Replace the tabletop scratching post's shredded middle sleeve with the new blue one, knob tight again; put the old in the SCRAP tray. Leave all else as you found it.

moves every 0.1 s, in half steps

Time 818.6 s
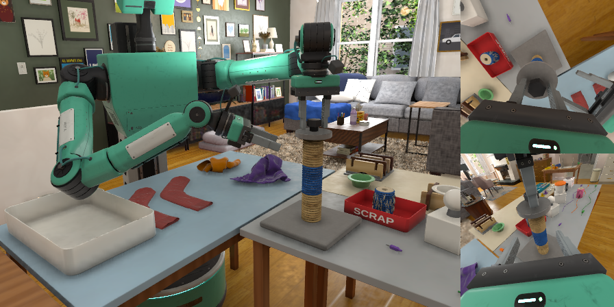C515 R531559474593538496496500400079e396577476 L554548473500600500402500479045e565510565

L499498501500394500500
L499498501501392499500
L499498501501394499500
L496498502500392500500
L497498503499392499500
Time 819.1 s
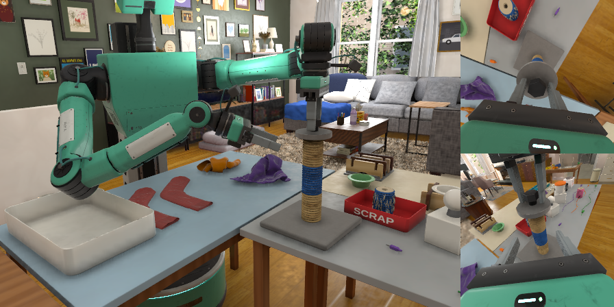C515 R531559473593538496496500400079e396577476 L554549473500600500465500406045e564510565

L499498501500392497500
L499496501500394500500
L497496500500402500500
L499498501500438500500
L496498502500478500500
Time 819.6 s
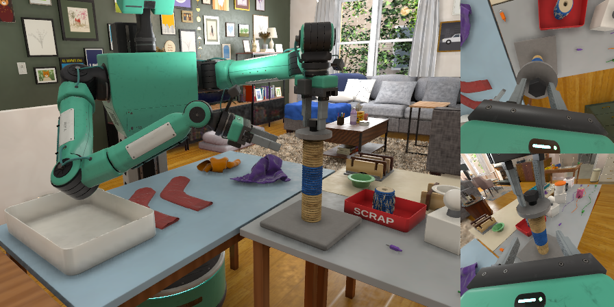C515 R531559473593538496496500400079e396577476 L554548473500600500549500413045e564510565

L496498502500496500500
hold
L499498501500500500460
L499498501500500500460
L499498501500500500460
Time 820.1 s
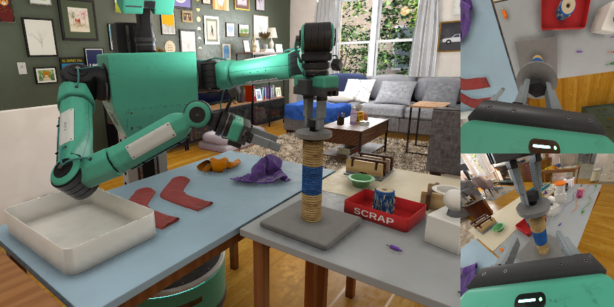C515 R531559473593538496496500400079e396577476 L554548473500600500551500414031e565510565

L497498503500500500490
L497498503500508500490
L499498501500546500490
L497498500500586500500
L497498500500602500500
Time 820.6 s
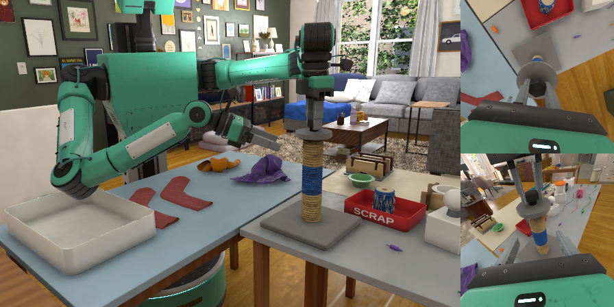C515 R531559474593538496496500400079e396577476 L554549473500600500510500401030e565510565

L497498500500606500500
L497498500500608500500
L497498500500608500500
L497498500500608500500
L497498500501606501500
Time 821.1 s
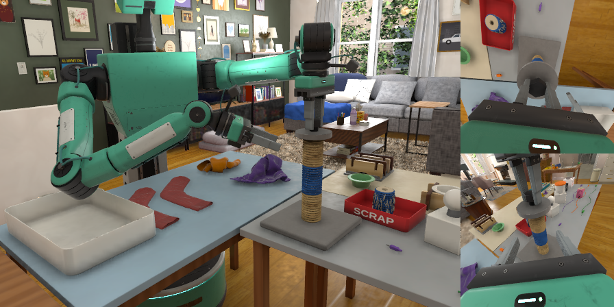C515 R531559474593538496496500400079e396577476 L554549473500600500422500438030e565511565

L497498500501608501500
L497498500501608501500
L497498500501606501500
L496498499501606501500e496496496
L496498499501608501500
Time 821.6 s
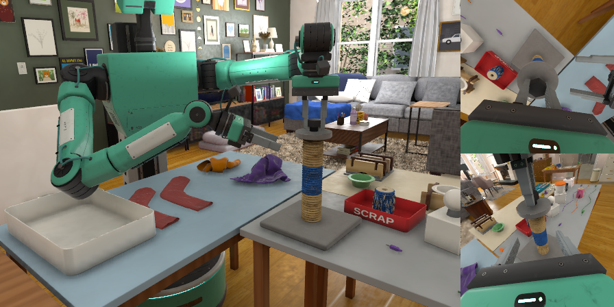C515 R531559474593538496496500400079e396577476 L554549473500600499406501533030e565511565

L496498499501608501500
L494498500501606501500
L494498500501608501500
L494498500503608500500
L494498500503608500500
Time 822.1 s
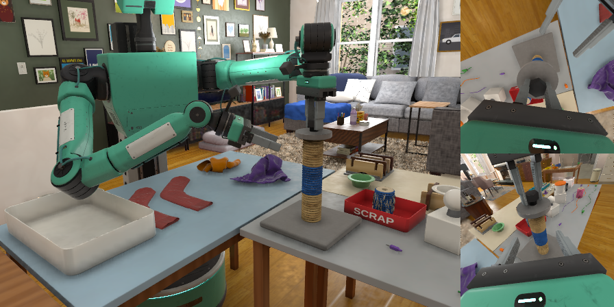C515 R532559474593538496496500400079e396577476 L554549473500600499477501597030e565512565

L494498500503608500500
L494498500503608500500
L494498500503606500500
L496498502503608500500
L496498502503608500500
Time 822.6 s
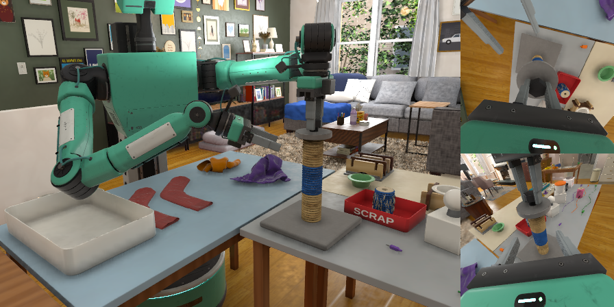C515 R531559473593538496496500400079e396577476 L554549473500600499570501571030e565512565

L495498503503608500500
L496498502503608500500
L496498502501598499500
L496498502501562499500
L496498502501522499500
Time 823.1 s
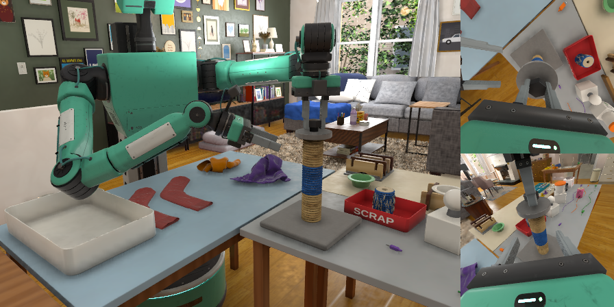C515 R531559473593538496496500400079e396577476 L554549473500600499600500502030e565513565

L496498502501504499500
hold
L496498502501500499515
hold
hold
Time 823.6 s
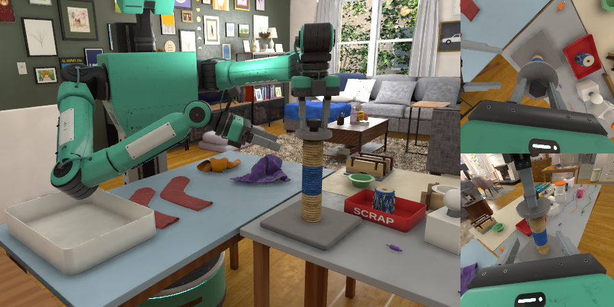C515 R531559474593538496496500400079e396577476 L554549473500600500600500501045e565513564

hold
L499498501500492500500
L499498501500456500500
L499498501500418500500
L497496503500398500500
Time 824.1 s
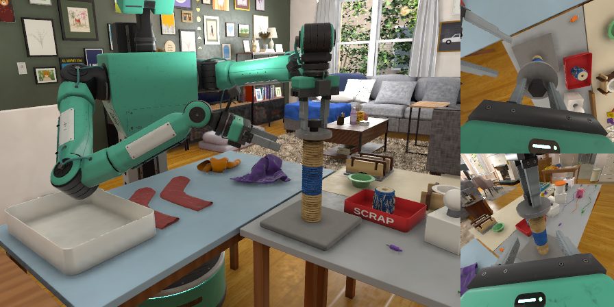C515 R531559473593538496496500400079e396577476 L554549473500600500591500541045e565513564

L497496503500394500500e499496499
L499498501500394497500
L497498500500396497500
L497498500500396500500
L499498501500396500500
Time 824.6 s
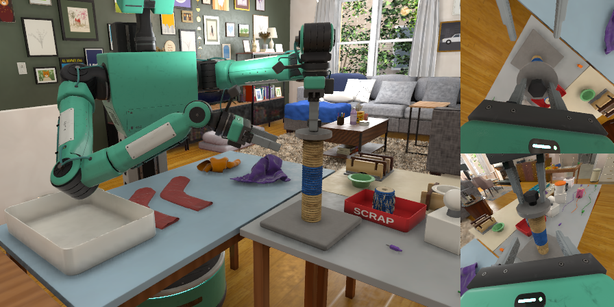C515 R531559473593538496496500400079e396577476 L554549473500600500516500599045e564512564

L499498501499394499500
L497498500499396499500
L497498500500396500500
L496498502500396500500
L497498503499396499500
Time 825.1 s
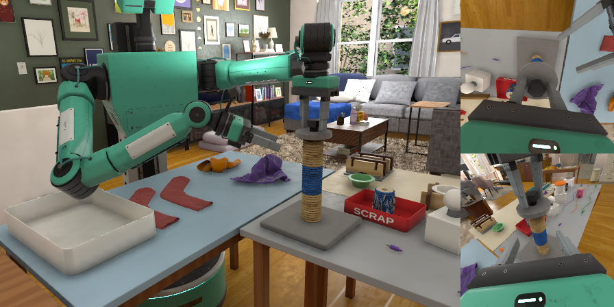C515 R531559473593538496496500400079e396577476 L554549473500600500427500568045e564512564

L499498501499396499500e499496499
L499498501500394500500
L497496500500402500500
L497496500500440500500
L499498501500478500500
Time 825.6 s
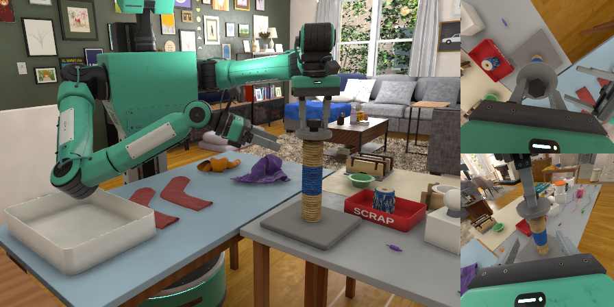C515 R531559473593538496496500400079e396577476 L554549473500600500400500499045e565511565

L497498503
hold
L497496500501502499460
L497498500501502499460
L497498500500500500460
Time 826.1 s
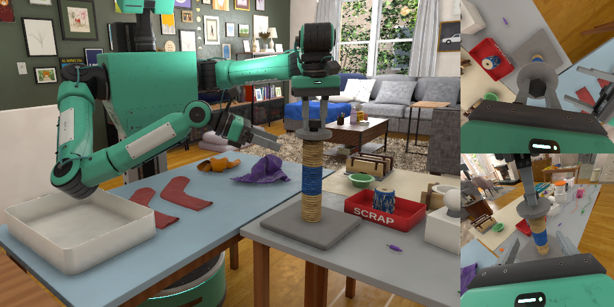C515 R531559473593538496496500400079e396577476 L554549473500600500400500499031e564511564

L496498502499500501490
L496498502499504501490
L496498502500530500490
L496498502499556501500
L496498502499568501500
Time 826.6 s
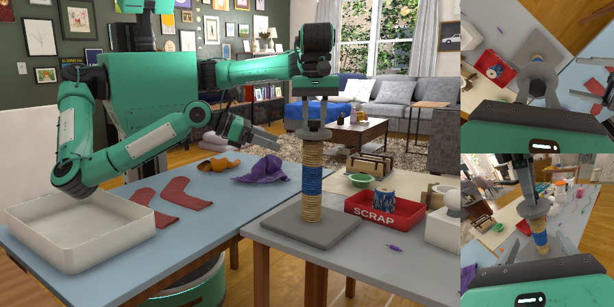C515 R531559473593538496496500400079e396577476 L554549473501600500403501526030e564511564

L497498503499566501500
L497498503499544501500
hold
hold
hold
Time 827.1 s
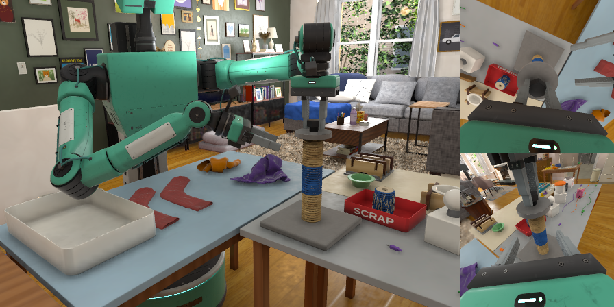C515 R531559473593538496496500400079e396577476 L554549473501600500413501549030e565511565

L496498502500530503500
L496498502500554503500
L496498502500540503500
hold
L497498503501504501500
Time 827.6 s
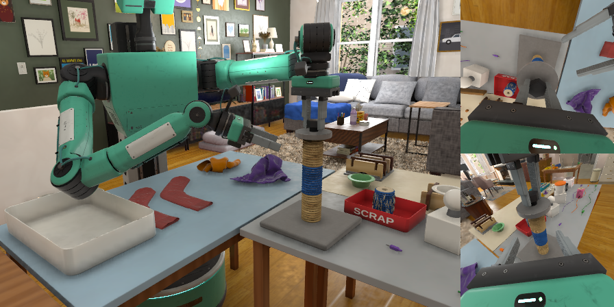C515 R531559474593538496496500400079e396577476 L554549473501600500428501569030e565512565

hold
L497498503501508501500
L497498503501532501500
L497498503501552501500
L497498503501540501500
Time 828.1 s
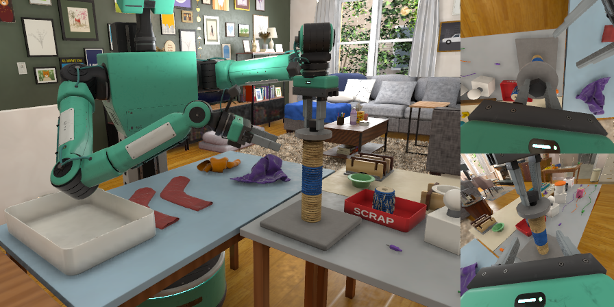C515 R531559473593538496496500400079e396577476 L554549473501600500446501584030e565512565

hold
hold
hold
L496498502500504500540
hold
hold
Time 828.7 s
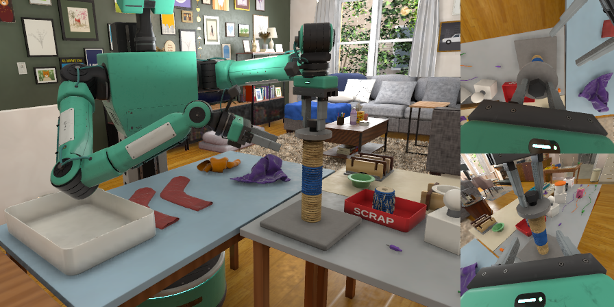C515 R531559474593538496496500400079e396577476 L554549473500600500449500586052e565512565

L499498501
hold
hold
L499492501
L499480501
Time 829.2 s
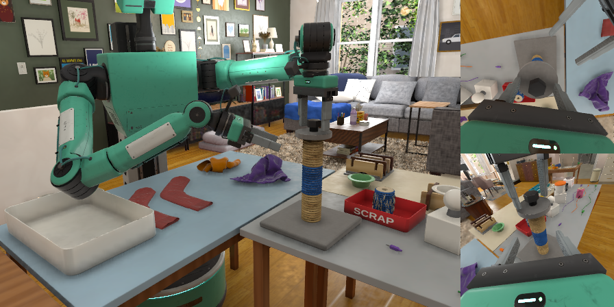C515 R531559473593538496496500400079e396577476 L554548473500600500450500586070e565512565

L496464504
L491446510
L484436524e499460510
L478436540e506448527
L473440551e509448538
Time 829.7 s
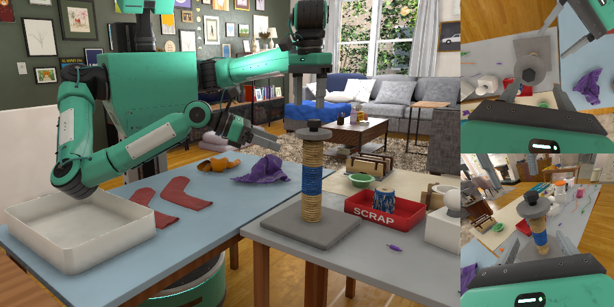C515 R531559474593538496496500400079e396577476 L551534480501600500450501586070e565503568

L471450557e511456542
L475462550e509470535
L481474534
L488486519501498501500
L493494507
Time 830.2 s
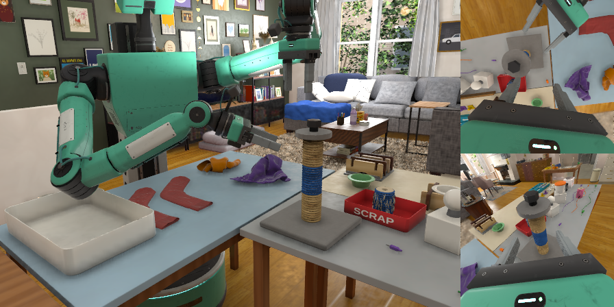C515 R531559473593538496496500400079e396577476 L546526489500600500449500586070e568495577

hold
hold
hold
hold
hold
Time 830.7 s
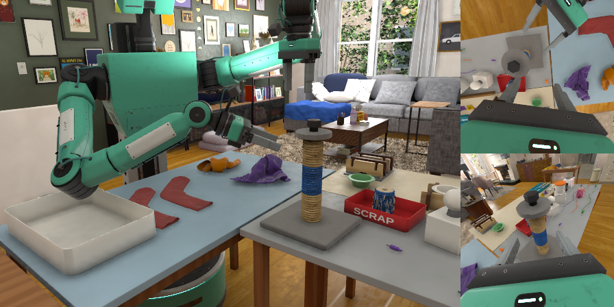C515 R531559474593538496496500400079e396577476 L546526489500600500449500586070e568495577

hold
hold
hold
hold
hold
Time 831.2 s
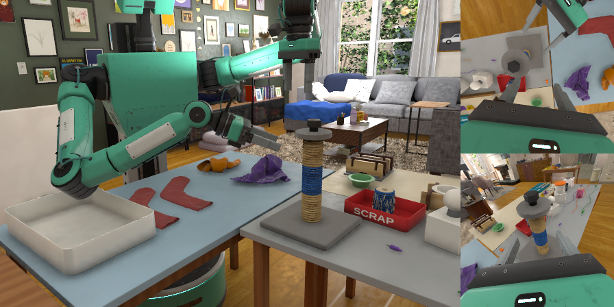C515 R531559474593538496496500400079e396577476 L546526489500600500449500586070e568496577

done
